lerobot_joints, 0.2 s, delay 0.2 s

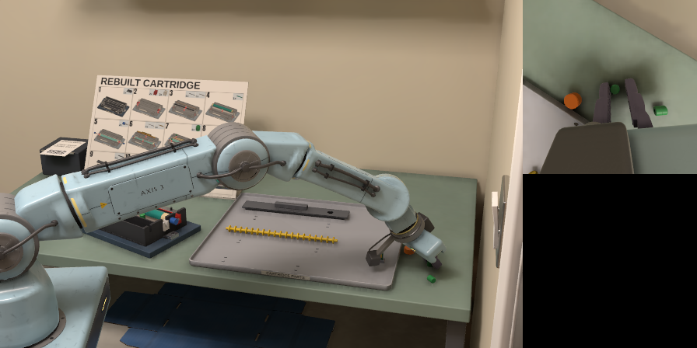R joints -17 73 2 47 -3 29 -17, 829 254 797, 53 23 -82, 39 -92 0, 20. Torso joints 490. Base. Camera 447 -1078 1529, 3 93 -37, 100 -4 -2
{"j1.pos": -16.9, "j2.pos": 73.1, "j3.pos": 1.7, "j4.pos": 46.9, "j5.pos": -2.9, "j6.pos": 29.1, "j7.pos": -17.0, "grip.pos": 28, "t1.pos": 490.5, "forward.pos": 0.0, "left.pos": 0.0, "turn_left.pos": 0.0}

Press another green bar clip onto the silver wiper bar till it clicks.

{"j1.pos": -16.8, "j2.pos": 73.0, "j3.pos": 1.8, "j4.pos": 47.1, "j5.pos": -2.9, "j6.pos": 28.9, "j7.pos": -17.0, "grip.pos": 0, "t1.pos": 490.5, "forward.pos": 0.0, "left.pos": 0.0, "turn_left.pos": 0.0}
